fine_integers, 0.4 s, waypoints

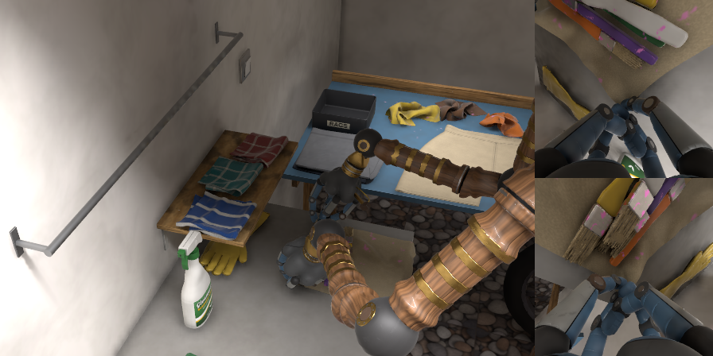R 631 -279 942, 40 24 -89, 91 4 42, 0, tips 0 -5 175, -25 0 113, 0 13 179, 14 0 152. L 638 -24 941, 38 -31 -87, -91 5 -42, 0, tips 0 5 175, -25 0 113, 0 -11 178, 15 0 152. Base. Camera 279 1205 2206, 27 -76 -59, -95 -32 -1
63073,-27936,94187,19754,21609,6897,0,0,-490,17462,-2535,-2,11343,2,1289,17947,1448,-12,15175,63830,-2412,94083,-19661,22124,-7667,0,0,542,17525,-2533,2,11309,-45,-1078,17811,1475,-6,15174,0,0,0

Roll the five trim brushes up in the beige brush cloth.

62298,-27943,94791,19752,21617,6898,0,0,-288,17357,-2597,-3,11364,-11,286,17451,1680,-12,14985,63006,-2378,94696,-19670,22118,-7657,40,0,343,17350,-2629,2,11339,6,-343,17375,1748,-6,14981,4,0,0
